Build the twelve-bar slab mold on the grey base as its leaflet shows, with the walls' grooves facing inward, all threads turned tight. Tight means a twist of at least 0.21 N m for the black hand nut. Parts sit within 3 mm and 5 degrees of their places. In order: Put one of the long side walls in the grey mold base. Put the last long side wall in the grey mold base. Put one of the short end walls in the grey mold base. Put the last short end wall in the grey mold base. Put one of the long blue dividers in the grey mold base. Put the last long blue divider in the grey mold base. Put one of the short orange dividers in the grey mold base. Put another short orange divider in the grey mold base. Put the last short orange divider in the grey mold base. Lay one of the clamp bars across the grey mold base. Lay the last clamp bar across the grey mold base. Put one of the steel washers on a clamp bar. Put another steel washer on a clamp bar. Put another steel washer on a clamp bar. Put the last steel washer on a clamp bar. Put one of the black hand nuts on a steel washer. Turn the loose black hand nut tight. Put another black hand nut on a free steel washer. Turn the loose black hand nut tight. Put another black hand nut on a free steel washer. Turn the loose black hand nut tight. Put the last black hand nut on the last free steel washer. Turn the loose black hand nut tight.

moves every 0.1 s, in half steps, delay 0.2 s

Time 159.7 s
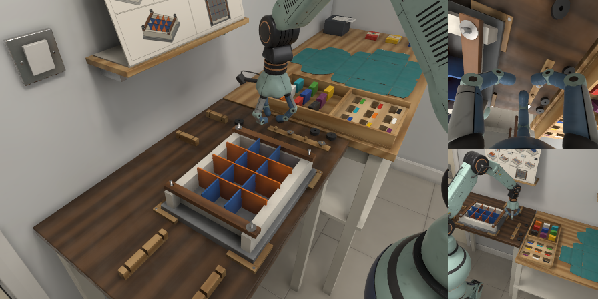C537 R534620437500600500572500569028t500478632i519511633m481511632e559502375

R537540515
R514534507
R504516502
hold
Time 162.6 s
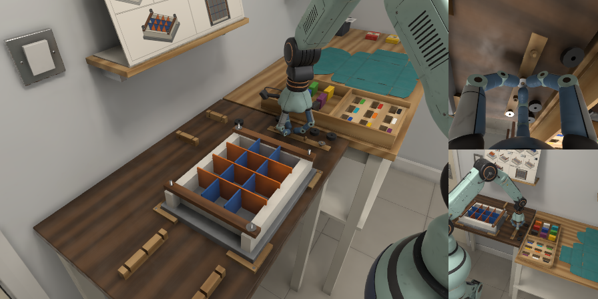C537 R548634443500600500572500569014t500484633i512507633m487507633e563509385

R500470467
R502468439
R505464414
R505464401
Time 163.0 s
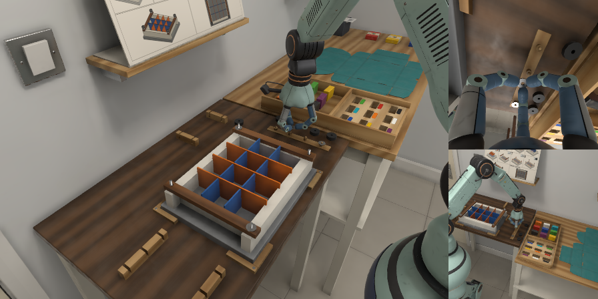C537 R548628438500600501572499569014t500484633i512507633m487507633e564505381

R506464399
R506464399i496497497m504499497
R505462396t500503498i495497497m505498497
R504466402
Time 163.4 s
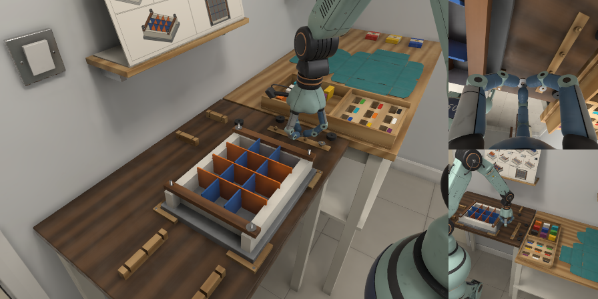C537 R550620417500600501572499569014t500484633i512507633m487507633e566492365

R504480427
R503492451
R501498478t500502498i496497497m504499497
R499500493m504499498
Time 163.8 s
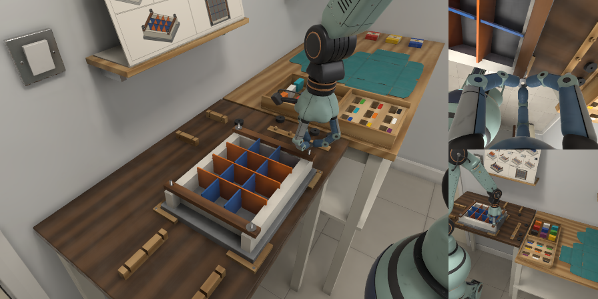C537 R550615398500600501572499569013t500484633i512507633m487507632e570484349

Rt500502499
hold
R501502503
R501506503501500503500
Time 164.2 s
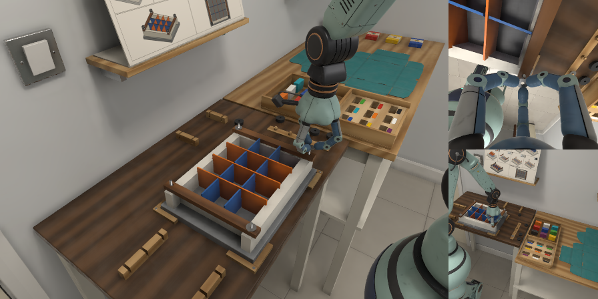C537 R550614396500600501572499569014t500484632i512507633m487507632e571483347

R500510504504500502500
R499508502504500502500
R500506500
R500506500
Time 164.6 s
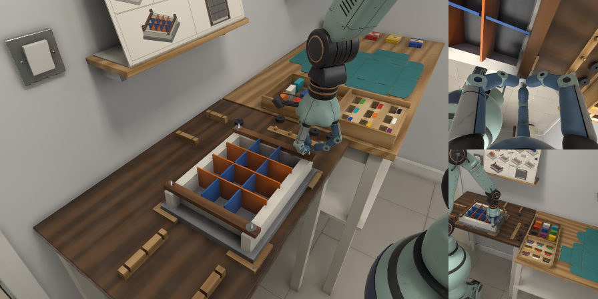C537 R551616397499600502572499569014t500484633i512507633m487507632e570483348

R500506500
R500506500
R500506500
R500504500
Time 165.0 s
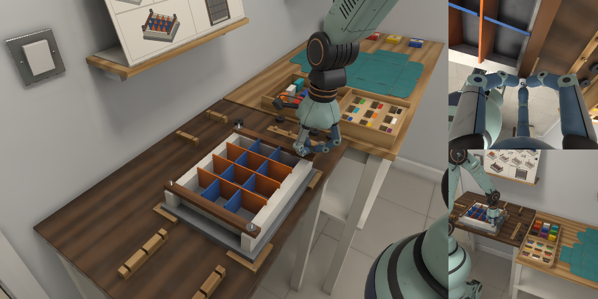C537 R550617397499600502572499569014t500484633i512507633m487507632e570483349

hold
hold
R500504500
R500508500
R500510500
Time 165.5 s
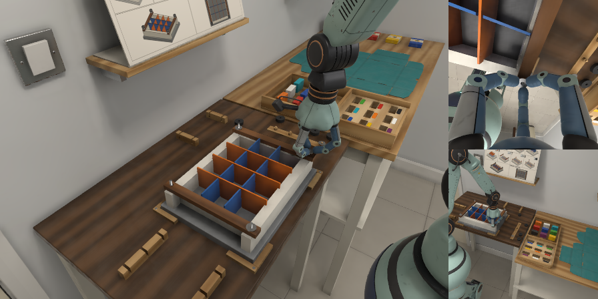C537 R550618397499600502572499569014t500484633i512507633m487507632e570484349

R500510500
hold
hold
hold
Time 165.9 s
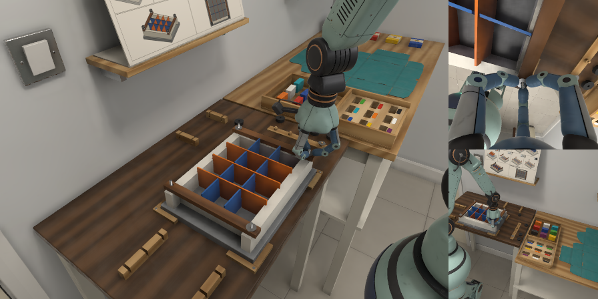C537 R550620397499600502572499569014t500484633i512507633m487507632e569485351

Rt500502499i497499499m502499499
Rt500501500i499499500m501500500
Rt500499500i501501500m499501500
Rt500496500i503502500m497502500
Rt500494500i505503500m495503500
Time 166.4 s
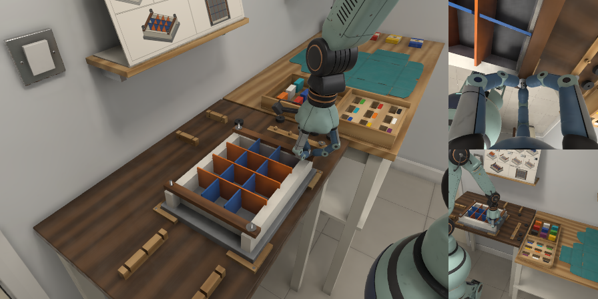C537 R550620397499600502572499569014t500484633i512507633m487507632e569485351

Rt500493500i507504500m494503500
Rt500497500
hold
R500496500i501500500
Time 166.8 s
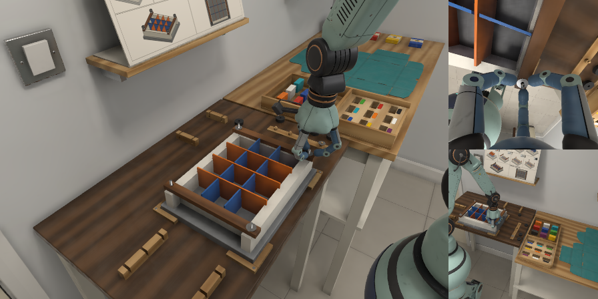C537 R550620397499600502572499569023t500479633i516510633m484510632e569485351

R501478503
R505462509
R521472536
R539490567498500499500
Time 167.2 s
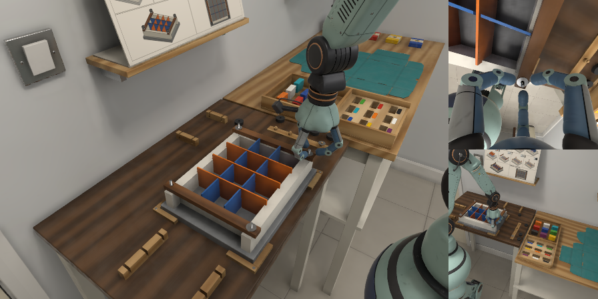C537 R550618397499600502572499569028t500478633i519511633m481511632e570484349

R548506586
R551514590499500497500
R550520587499500497500
R546524581
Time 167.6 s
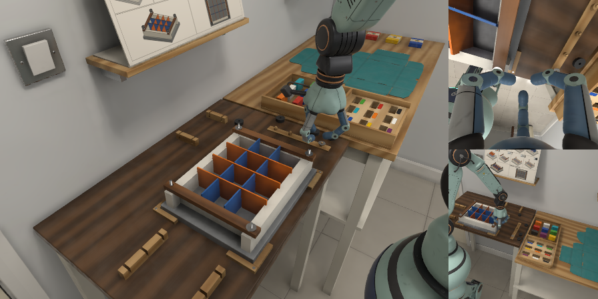C537 R558615410499600501572500569028t500478633i519511633m481511632e572485355

R536540561
R522552537501500498500
R509552518
R502544505
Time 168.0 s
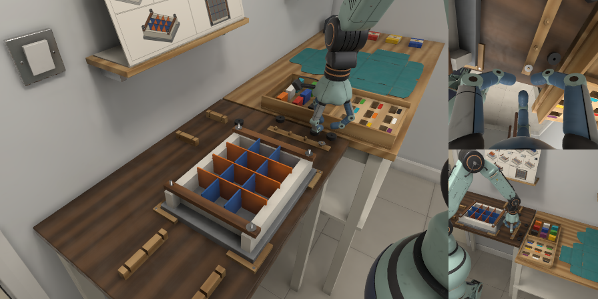C537 R567621427499600500572501569028t500478633i519511633m481511632e574493369

R500526500
hold
hold
hold
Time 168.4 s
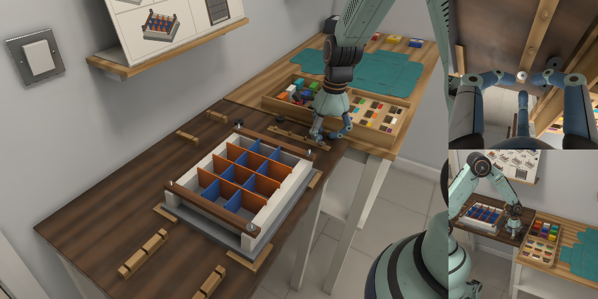C537 R569630429500600500572500569028t500478633i519511633m481511632e573498376

R501514498
R501526498
R498528499
R498524499
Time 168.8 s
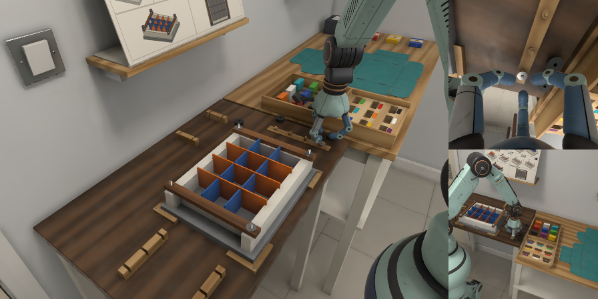C537 R569631429500600501572500569028t500478633i519511633m481511632e573499377

hold
hold
R502500501
hold
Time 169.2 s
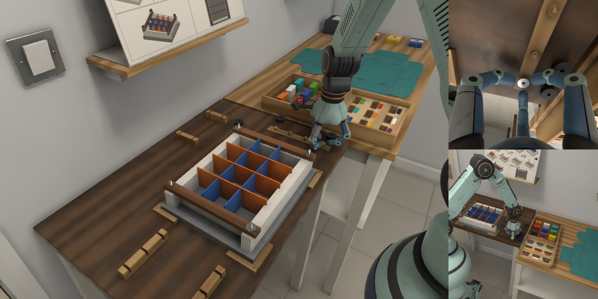C537 R569636429500600500572500569028t500478633i519511633m481511632e572501380

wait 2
Rt500505500i495498500m504498500
hold
Rt500505500i495497500m504498500
Rt500504500i495497500m504498500
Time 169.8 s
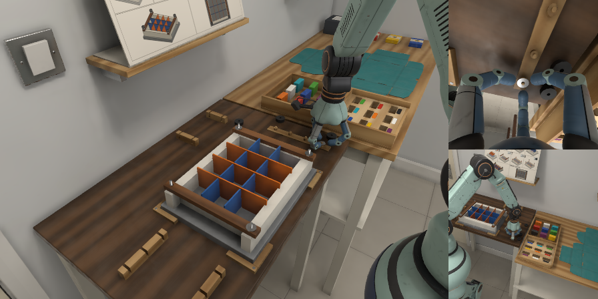C537 R569636429500600501572500569027t500479633i519511633m481511632e572501380

Rt500504500i495497500m504498500
Rt500504500i495497500m504497500
Rt500499499i499500499m504497500
Rt500501499i498498498m501499499
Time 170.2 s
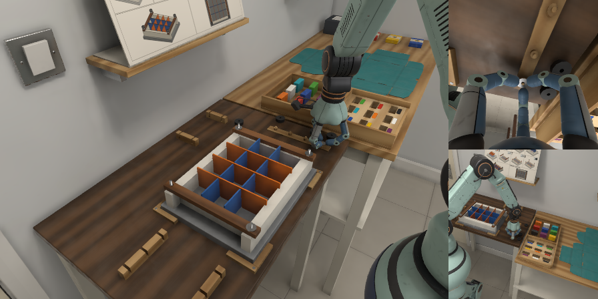C537 R569636429500600501572500569014t500485633i512507633m486508632e572501380

Rt500503497i495497496m504498496
Ri496497497m503499497
R500496500
R500486500
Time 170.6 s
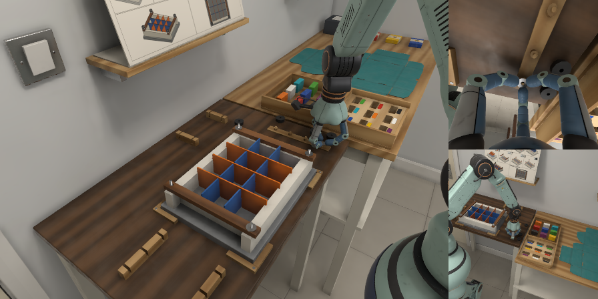C537 R569636429500600501572500569014t500484633i512507633m487507633e572501380

R498476499
R495470496
R478468485
R449464472
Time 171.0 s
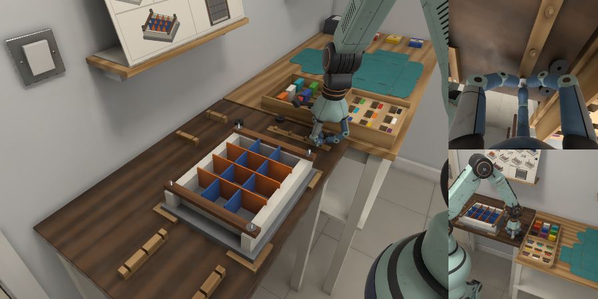C537 R569633429500600501572500569014t500484633i512507633m487507632e573499378

R424462455
R410458447
R408458446
R407456443i495496497m504498497
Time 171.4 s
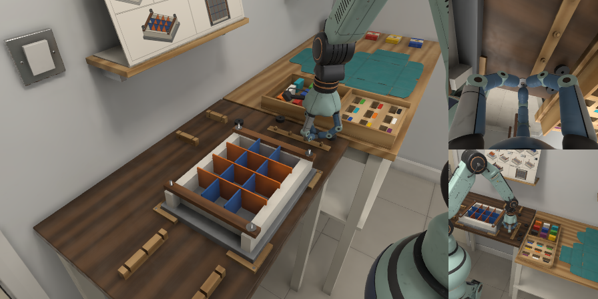C537 R559625423500600501572499569014t500484633i512507633m487507632e569494369

R407460443t500504498
R406464442
R401468443i495496496
R399474442496500503500
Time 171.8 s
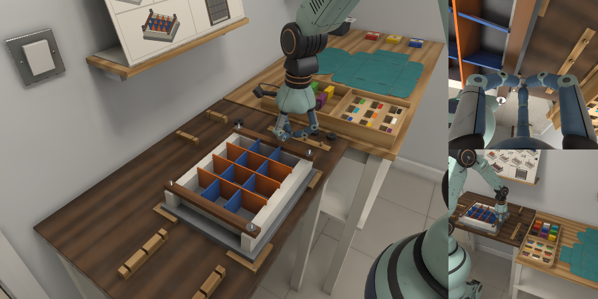C537 R538616411501600501572499569013t500484633i512507633m487507632e564489357

R400480440
R398488439
R398494439
R400502440
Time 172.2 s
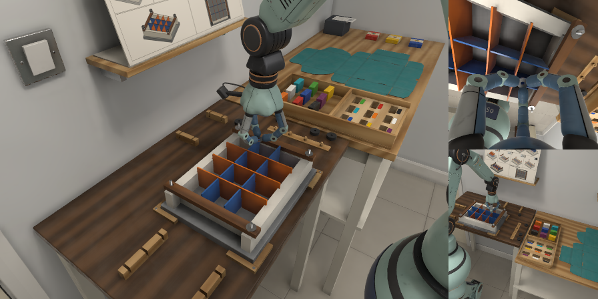C537 R517610398501600501572499569013t500484633i512507633m487507632e559488350

R397506441
R400512440
R400514440
R399514442
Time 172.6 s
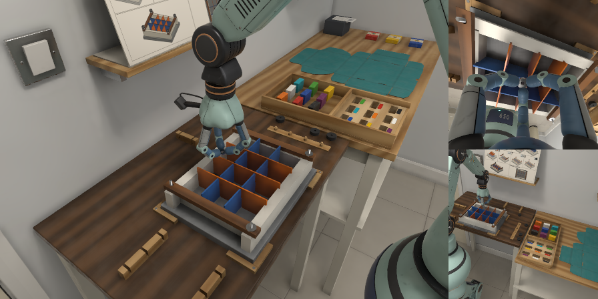C537 R495610385501600501572499569013t500484633i512507633m487507632e550491347

R416516449
R440518463
R464514479
R486506493
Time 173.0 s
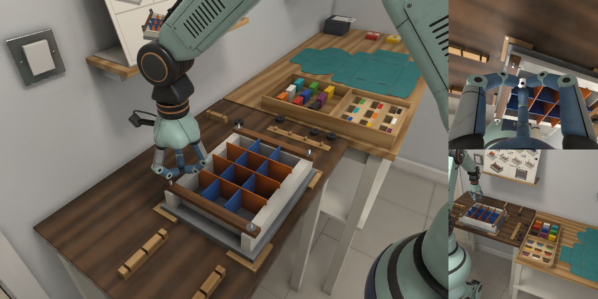C537 R474613373501600500572499569013t500484633i512507633m487507632e538497345

hold
hold
R501502503502500505500
R502506505505500509500
